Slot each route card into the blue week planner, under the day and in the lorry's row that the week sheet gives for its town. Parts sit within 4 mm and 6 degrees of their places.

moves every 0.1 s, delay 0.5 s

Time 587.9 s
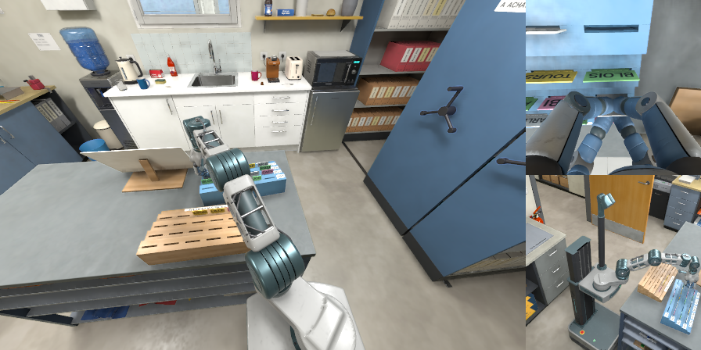C544 R433650408492599512416487553003t500490657i510500658m500511657r488500656e477581339

Ri483499490m502486492r512499493
Ri483499490m502486492r512499493
Ri483499490m502486492r512499493
Rt500505497i491499495m501493496r506499497
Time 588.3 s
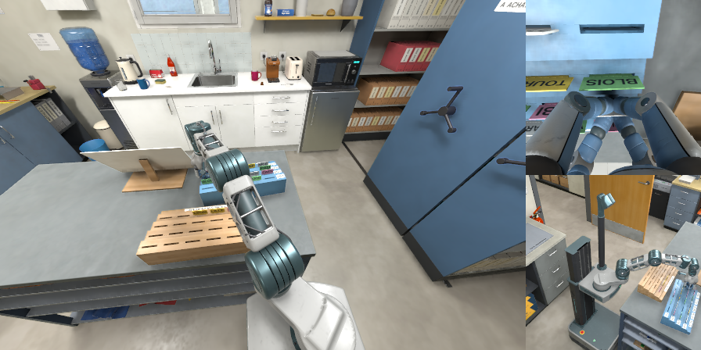C544 R433653408492599512416487553003t500490657i510500658m500512657r488500657e477581339

R500499501t500499500i500500501m500501500r500500501
Rt500498500i502500500m500502500r498500500
R500499500t500496500i504500500m500504500r496500500
R500495500t500492500i509500499m500507500r492500500
R500489500t500491500i510500499m500508500r491500500
R501481497t500495500i506500499m500504500r495500500
R501475490r499500500
R501475476498501499500i499500500
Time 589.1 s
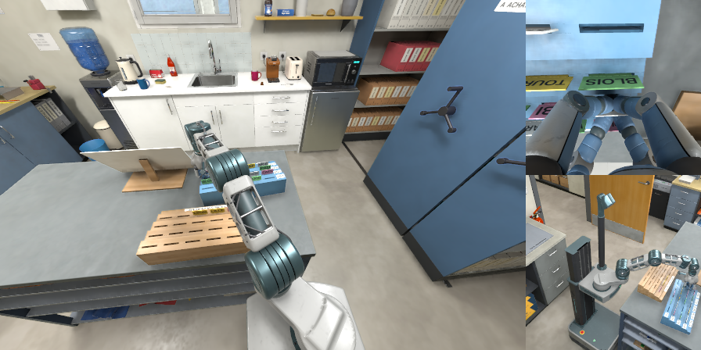C544 R433652408492599512416487553007t500487657i512500659m500514658r486500657e477581339

R501482461497502498500
R501491451496503497500r501500500
R501499445495503497500e498476461
R502504444495503496500
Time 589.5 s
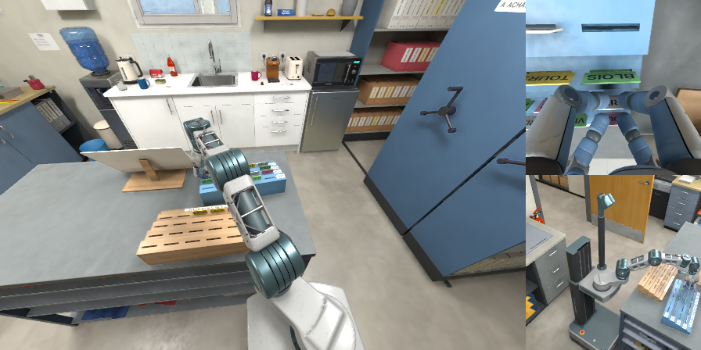C544 R433647407491599512416486553022t500479657i521500657m500521658r478500657e478578337

R502507444495503496500
R502509447495503497500
R502512452496503498500
R501514462497502498500
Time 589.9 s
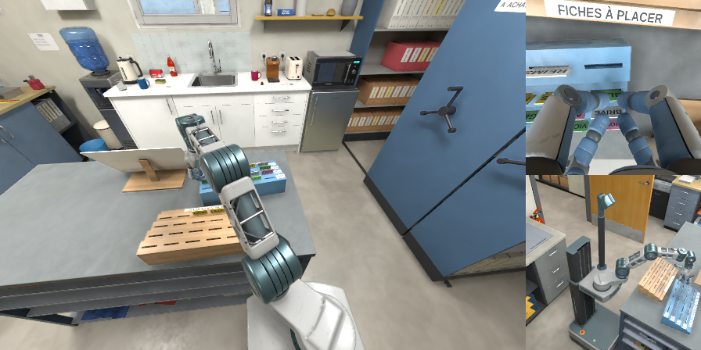C544 R433641390494599508418491556022t500480657i520500658m500520658r480500657e478567324

R500514477
R501511490
hold
hold
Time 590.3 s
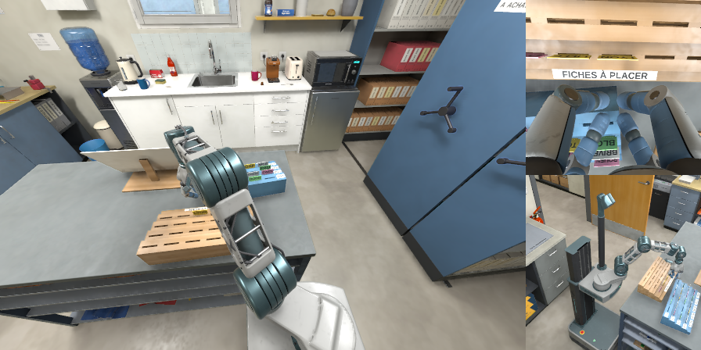C544 R434644367498600502420497560022t500480657i520500658m500520658r480500657e478560309

hold
hold
R500505500
R500511499
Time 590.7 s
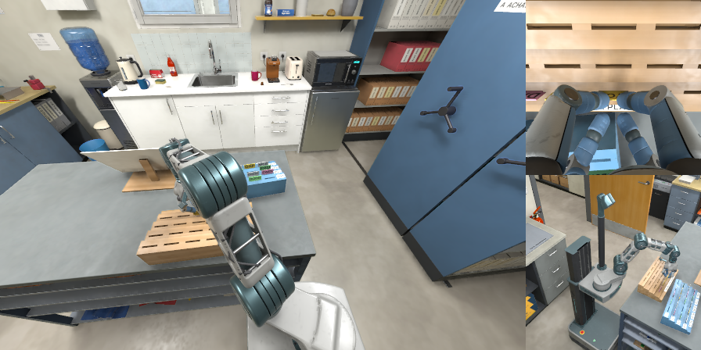C544 R435649358500600500421500561022t500480657i520500658m500520658r480500657e478559306

R499515500
R499514500t500504500i495500500m500495500r504500500
R500511500
R501507500t500505500i495500500m500495500r504500500
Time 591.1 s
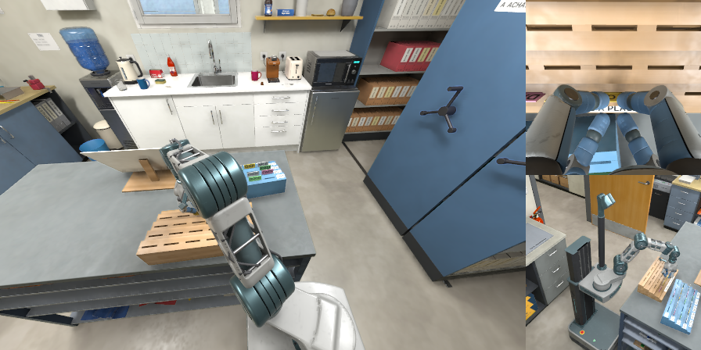C544 R434650359500600500421500561022t500480657i520500658m500520658r480500657e478559306

R501504500t500505500i495500500m500494500r504500500
R500502500t500505500i495500500m500494500r504500500
R500501500t500505500i495500500m500494500r504500500
R500500500t500503500i499500499m500500499r504500500
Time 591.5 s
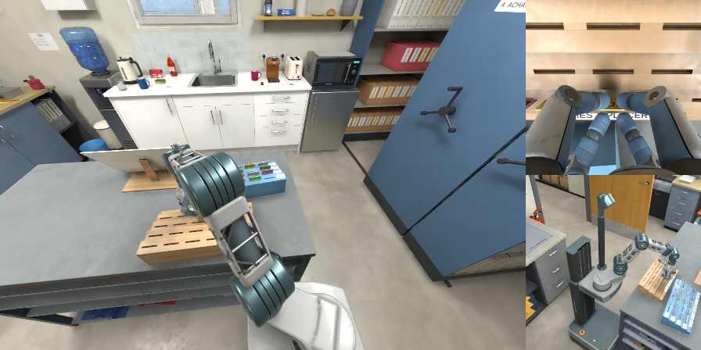C544 R434655358500600500421500561016t500482657i517500658m500517658r482500657e477561308

R500494500t500501500i497500499m500497499r501500500
R500485500t500504497i492500495m500491495r506500496
R500470500t500508495i486500492m500485492r512500493
R502460501t500510494i483500490m500482490r515500491
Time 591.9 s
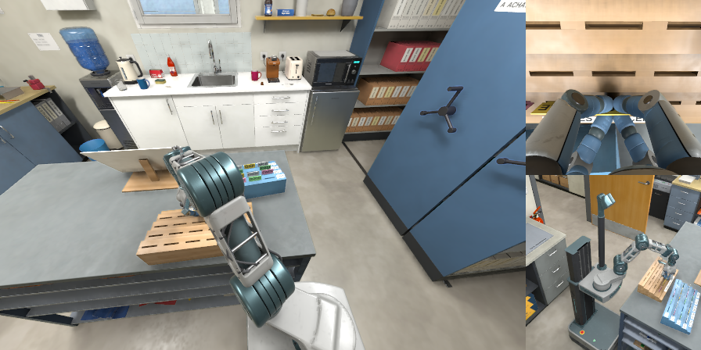C544 R434656358500600500421500561006t500487658i513500658m500512658r486500657e476561308

R511458506
R522463512500499500500i484500492m500484491r513500493
R534471520i485500492
R542478525499498499500e518496506
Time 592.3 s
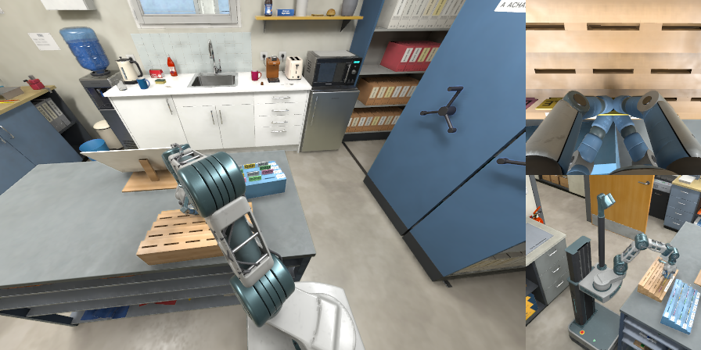C544 R434650358500600500421500561004t500489657i512500657m500511658r488500657e478559306

R547485528499498499500e518498509
R548489528500498500500e519498510
R549491528500498500500
R550492528500498500500
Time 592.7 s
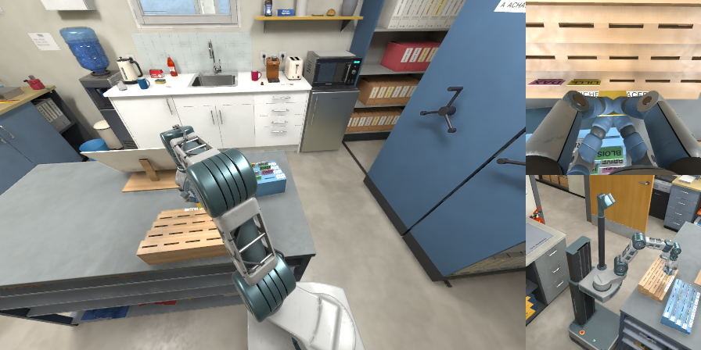C544 R443634363499600501420499560003t500489657i511500657m500511657r488500656e485556305

R549492528500498499500
R549491529500498499500
R549491528500498500500
R549492528500498500500
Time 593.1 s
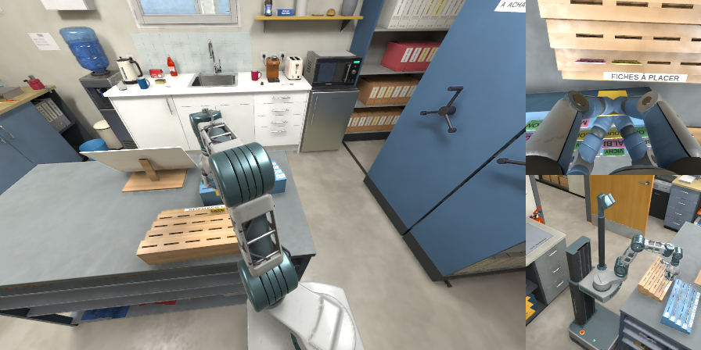C544 R462629375499600500418499558003t500489657i511500657m500511657r488500656e493555310

R549493528500498500500
R548497528500498500500
R543506525
R535514520
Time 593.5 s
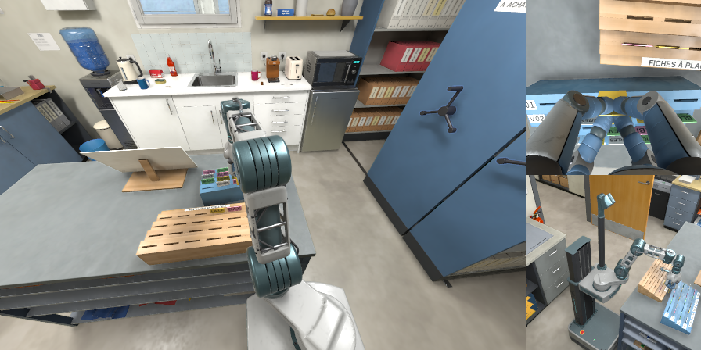C544 R483625386500600500417500555003t500489657i511500657m500511657r488500656e502555317

R520518512
R509516505
R502510501
hold
